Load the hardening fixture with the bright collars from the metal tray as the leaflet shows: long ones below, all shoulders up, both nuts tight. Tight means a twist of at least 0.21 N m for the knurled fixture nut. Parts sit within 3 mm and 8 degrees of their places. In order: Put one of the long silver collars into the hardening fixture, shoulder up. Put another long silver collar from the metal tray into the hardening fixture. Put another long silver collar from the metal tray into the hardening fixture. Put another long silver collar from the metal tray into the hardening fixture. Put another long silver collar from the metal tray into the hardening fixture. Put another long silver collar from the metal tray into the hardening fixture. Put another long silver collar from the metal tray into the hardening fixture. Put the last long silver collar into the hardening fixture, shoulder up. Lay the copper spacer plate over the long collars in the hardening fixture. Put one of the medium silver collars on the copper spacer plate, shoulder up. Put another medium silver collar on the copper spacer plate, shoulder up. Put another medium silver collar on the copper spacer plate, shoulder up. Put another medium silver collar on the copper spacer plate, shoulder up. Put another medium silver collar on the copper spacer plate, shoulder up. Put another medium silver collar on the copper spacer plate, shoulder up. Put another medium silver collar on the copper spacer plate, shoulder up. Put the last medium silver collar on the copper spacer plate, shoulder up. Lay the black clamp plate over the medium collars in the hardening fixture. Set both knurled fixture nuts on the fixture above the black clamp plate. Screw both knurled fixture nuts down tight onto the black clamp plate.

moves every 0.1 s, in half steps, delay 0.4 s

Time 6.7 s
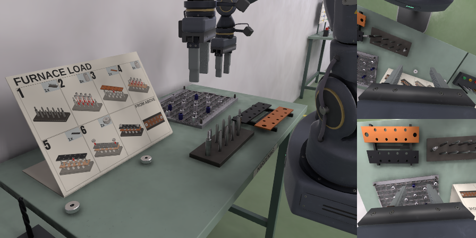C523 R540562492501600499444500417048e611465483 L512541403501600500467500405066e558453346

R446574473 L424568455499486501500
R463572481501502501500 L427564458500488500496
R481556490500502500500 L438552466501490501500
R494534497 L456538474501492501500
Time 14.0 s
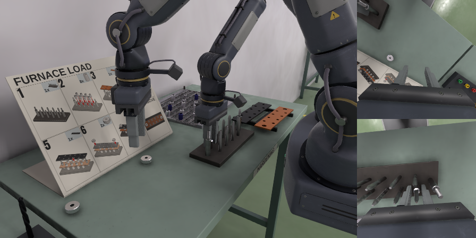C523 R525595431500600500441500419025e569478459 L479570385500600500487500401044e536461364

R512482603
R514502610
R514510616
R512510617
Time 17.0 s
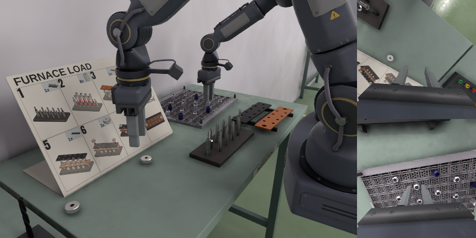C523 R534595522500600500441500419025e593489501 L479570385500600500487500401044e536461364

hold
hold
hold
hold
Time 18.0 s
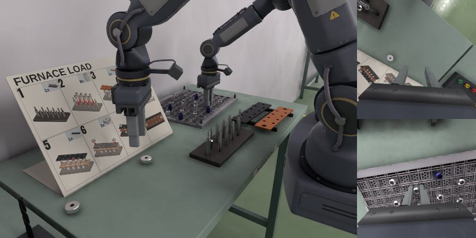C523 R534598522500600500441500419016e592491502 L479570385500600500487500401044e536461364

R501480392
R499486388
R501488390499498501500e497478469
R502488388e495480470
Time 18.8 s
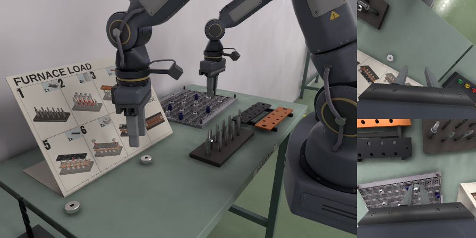C523 R533579491500600500441500419016e596473487 L479570385500600500487500401044e536461364

R501488390
R502488391
R502490391
R501490390
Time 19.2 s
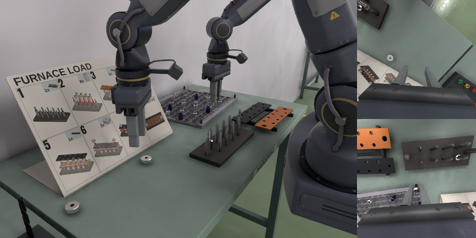C523 R533576464499600500441500419016e593468477 L479570385500600500487500401044e536461364

R501500398e467504460
R501512415
R502520449
R502520474
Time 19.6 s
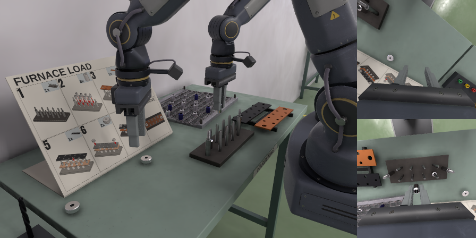C523 R533574444500600500441500419016e589466469 L479570385500600500487500401044e536461364

R503514494
R501508499
hold
hold
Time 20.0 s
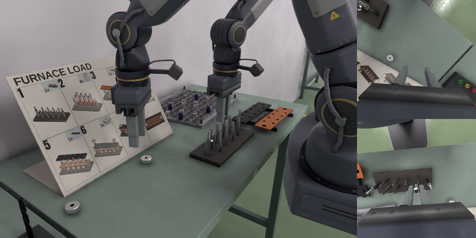C523 R533577426500600500441500419016e581468461 L479570385500600500487500401044e536461364

hold
R500506503
R497514506
R497520506
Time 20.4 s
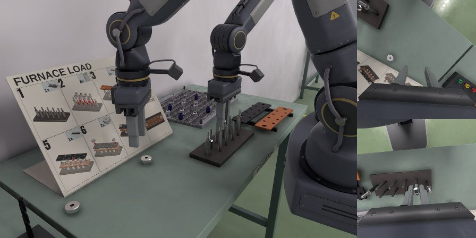C523 R533579425500600500441500419016e580468460 L479570385500600500487500401044e536461364

R500522503
R503532500
R503540500
R501548501
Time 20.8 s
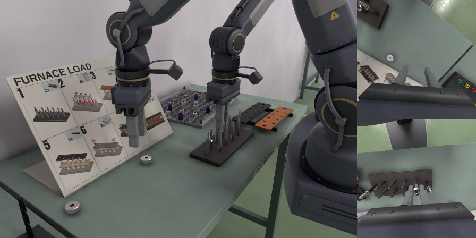C523 R532581426500600500441500419016e579469460 L479570385500600500487500401044e536461364

R501552501
R501544501
R501528501500500500510
R501512501500500500509
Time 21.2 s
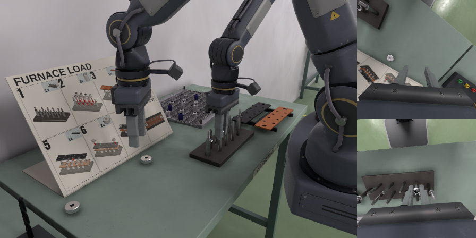C523 R532588426500600500441500419016e575472459 L479570385500600500487500401044e536461364

R501506501
hold
hold
hold
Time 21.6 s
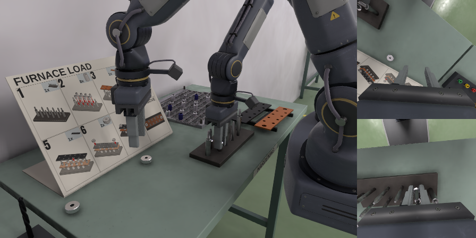C523 R532597426500600500441500419022e570477457 L479570385500600500487500401044e536461364

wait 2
R503474500
R503446500
R503414500
R502402507e557462527
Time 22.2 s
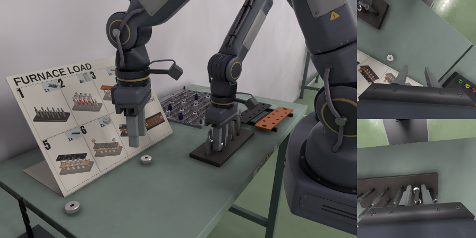C523 R532597426500600500441500419025e569477457 L479570385500600500487500401044e536461364

R497418541
R492448575
R488480599
R488502605
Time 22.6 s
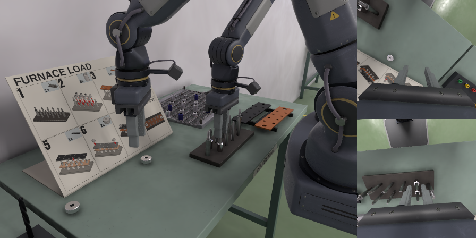C523 R532584426499600500442500419025e576472459 L479570385500600500487500401044e536461364

R488510608
R488512613
R487512612
R487512612
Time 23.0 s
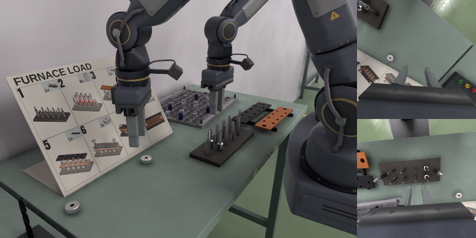C523 R529575445500600499441499419025e586469470 L479570385500600500487500401044e536461364

R487510609
R488510608
R487510609e502534544
R487512612e499538544
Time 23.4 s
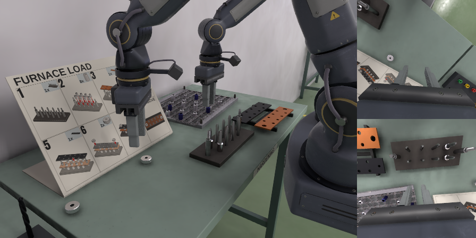C523 R526578469500600499442499419025e588473480 L479570385500600500487500401044e536461364

R488512608e495538540
R488516608501502501500e491542538
R488530591
R491544567
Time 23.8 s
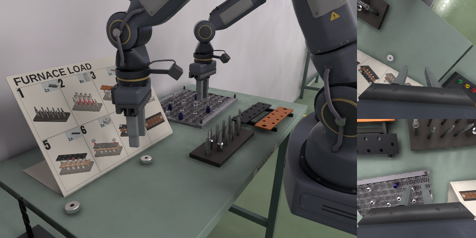C523 R523580489500600499441499419025e589477487 L479570385500600500487500401044e536461364

R497544541
R500532517
R500518503
R500508497
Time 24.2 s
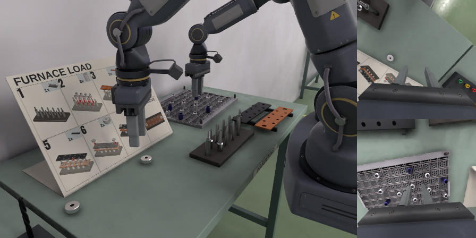C523 R521585510500600499441499419025e588486495 L479570385500600500487500401044e536461364

R500502497
hold
hold
R501512499
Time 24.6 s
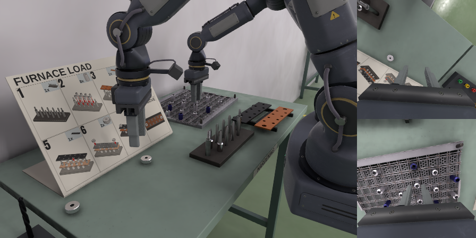C523 R520592514500600500441500419025e585491497 L479570385500600500487500401044e536461364

R500526497
R500534497501500499500
R501528499501500499475
R501518499
R501506499
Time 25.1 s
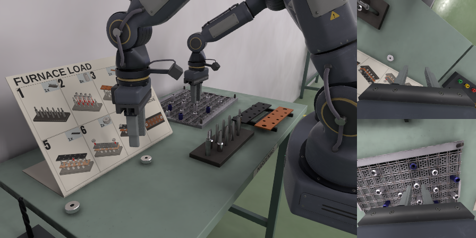C523 R520593514499600500441500419025e585492497 L479570385500600500487500401044e536461364

hold
hold
hold
hold
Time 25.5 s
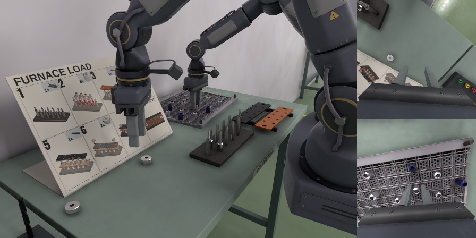C523 R520599514500600500441500419025e582495498 L479570385500600500487500401044e536461364

hold
R501474499
R501446496
R505420477
R510414455
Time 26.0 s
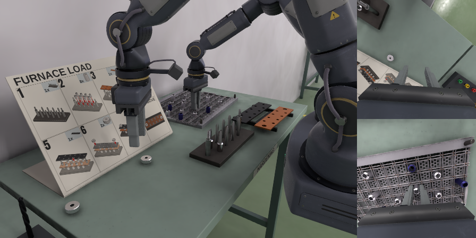C523 R520599513500600500441500419016e582495498 L479570385500600500487500401044e536461364

R516432426
R518456403e518456470
R519476391
R518482389
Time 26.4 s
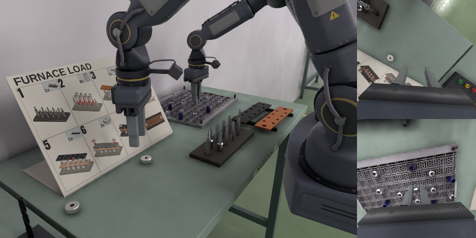C523 R521585509500600500441500419016e587486494 L479570385500600500487500401044e536461364

R519484388
R520484386
R520486386
R519486391
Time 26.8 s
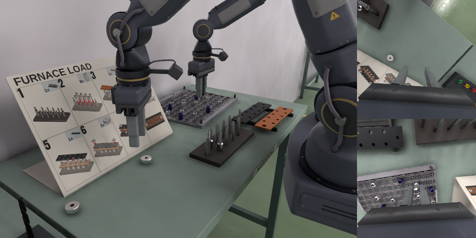C523 R524579490500600501441501419016e589479489 L479570385500600500487500401044e536461364

R519484388
R520486389499500501500
R519496396
R517508411
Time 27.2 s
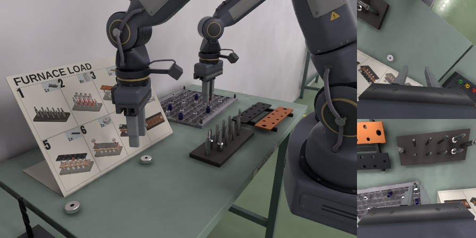C523 R527576467500600501441501419016e590472480 L479570385500600500487500401044e536461364

R510516443
R505520474
R504516493
R504510499
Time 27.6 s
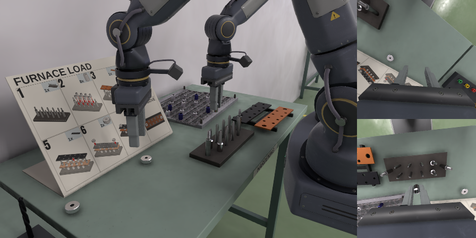C523 R531574444499600501441500419016e588467470 L479570385500600500487500401044e536461364

hold
hold
hold
R500508500
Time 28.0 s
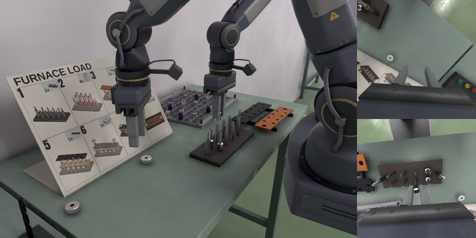C523 R532578439500600500441500419016e584468467 L479570385500600500487500401044e536461364

R499516501
R499520501
R501522501
R503530500e479518507
R501540499e473522505
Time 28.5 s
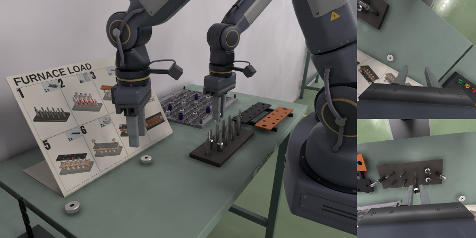C523 R531580439500600500441500419016e583469467 L479570385500600500487500401044e536461364

R501550499e467526499
R501552499e467526494
R501542499e472522495
R501526501500498500510e482514496
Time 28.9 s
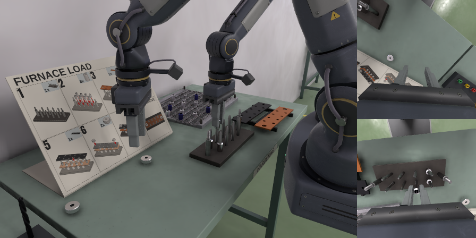C523 R531587439500600500441500419016e579473467 L479570385500600500487500401044e536461364

R501514501499500501509
hold
R503500500500500500500
hold
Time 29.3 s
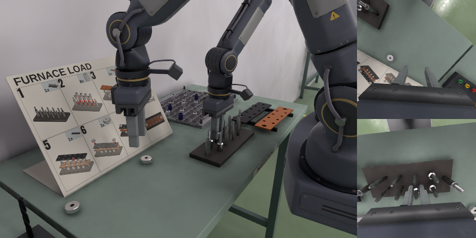C523 R531596439500600500441500419016e574476466 L479570385500600500487500401044e536461364

hold
hold
hold
R503474500
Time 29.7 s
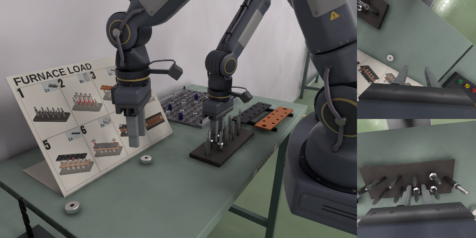C523 R531597439500600500441500419025e573477466 L479570385500600500487500401044e536461364

R503446500
R501418501
R503404508
R504418540
R504446573
R506478597
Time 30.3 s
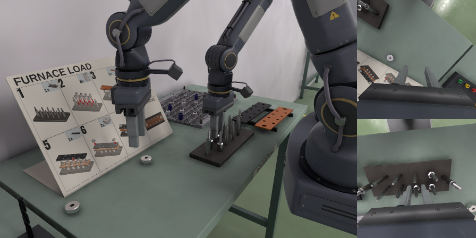C523 R531592439500600500441500419025e576474467 L479570385500600500487500401044e536461364

R506498609
R506510612
R506510609
R508510613
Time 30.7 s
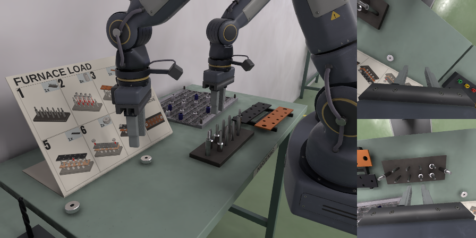C523 R531575447499600500441499419025e588468471 L479570385500600500487500401044e536461364

R508510613e518522545
R506510609e514526544
R505510607
R506510609
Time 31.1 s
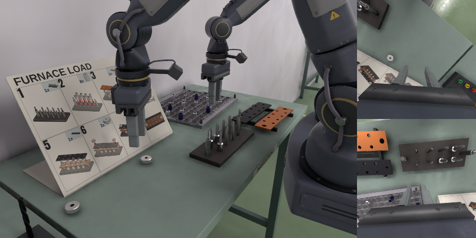C523 R533577473500600499441499419025e595470482 L479570385500600500487500401044e536461364

R506510612
R506510609
R506510612
R506510606
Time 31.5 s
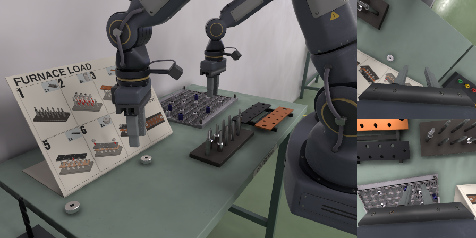C523 R534579494500600499441499419025e597474489 L479570385500600500487500401044e536461364

R506514606
R506530592
R503544569
R501542540
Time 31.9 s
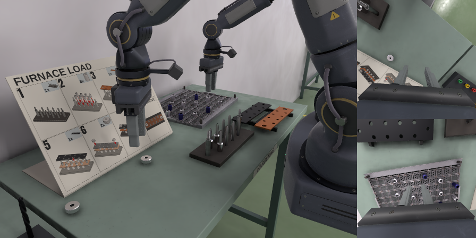C523 R535581517500600499441499419025e598481497 L479570385500600500487500401044e536461364

R502530516
R501518501
R501508499
R501502499
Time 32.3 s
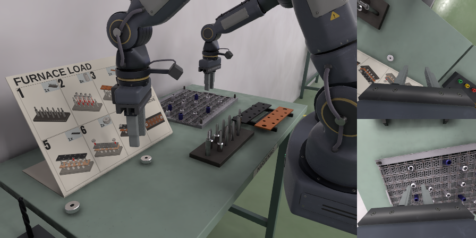C523 R536587537500600499441499419025e596491504 L479570385500600500487500401044e536461364

hold
hold
hold
hold
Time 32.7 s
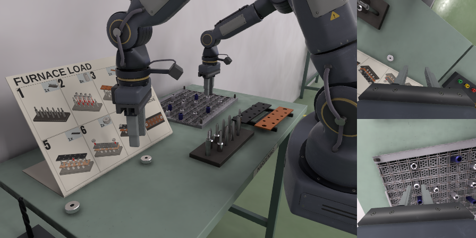C523 R536592539500600499441499419025e595494505 L479570385500600500487500401044e536461364

hold
R500498497
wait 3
R500512497500502500500
R499524499
R499530499
R500530497501500499475e492522509
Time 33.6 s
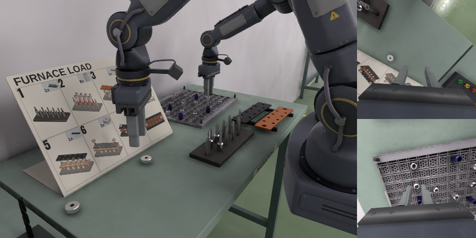C523 R536592539500600500441500419025e595494505 L479570385500600500487500401044e536461364

R501518499
R501506499
hold
hold
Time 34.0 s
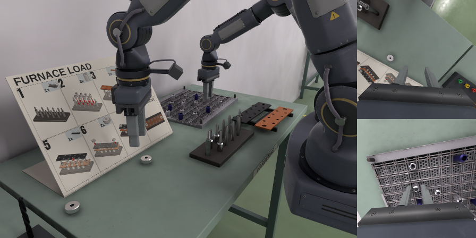C523 R535598539500600500441500420025e593498506 L479570385500600500487500401044e536461364

hold
hold
hold
R501476499
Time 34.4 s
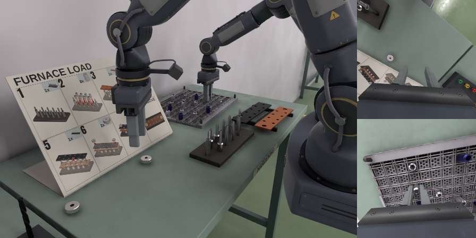C523 R535599539501600500441500420017e593498507 L479570385500600500487500401044e536461364

R501450496
R501424479
R503416459
R503430431
R505458405
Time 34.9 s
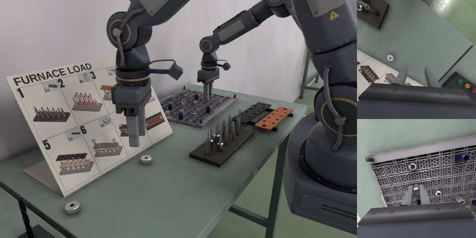C523 R535596539500600500441500420016e593497506 L479570385500600500487500401044e536461364

R504478392
R503486390
R505490394
R506488390499500501500e506470470
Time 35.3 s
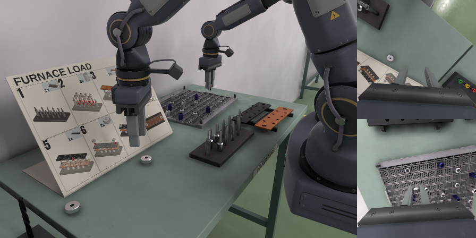C523 R535582528500600500441501420016e597486501 L479570385500600500487500401044e536461364

R506488390
R506488390
R505490391
R503488390
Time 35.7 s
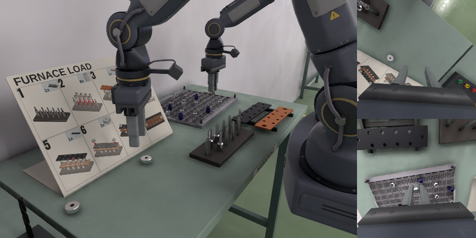C523 R536579505500600501441501420016e599476493 L479570385500600500487500401044e536461364

R505490391
R505490391
R505490391
R505488391
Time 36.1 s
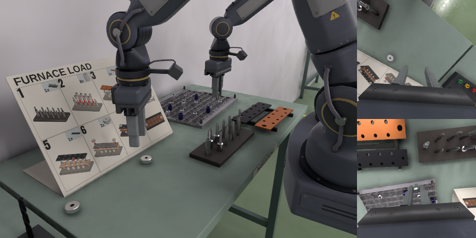C523 R537577482500600500440500420016e599470485 L479570385500600500487500401044e536461364

R506488395
R506492392
R505504402e468502467
R506514422
